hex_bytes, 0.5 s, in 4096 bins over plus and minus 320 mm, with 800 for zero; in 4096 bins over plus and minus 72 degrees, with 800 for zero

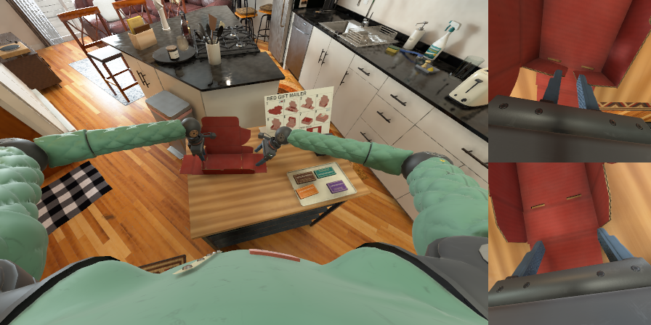R 76 741 561, -57 82 -1, -2 0 100, 90. L -224 705 541, 5 100 1, 3 1 -100, 27. Base. Head -3 54. Camera 778, 0 82 58, 100 0 0

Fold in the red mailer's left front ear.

7FF8617EA7FE81D8092E87FF80785D7FD7F580CE26800800800800800
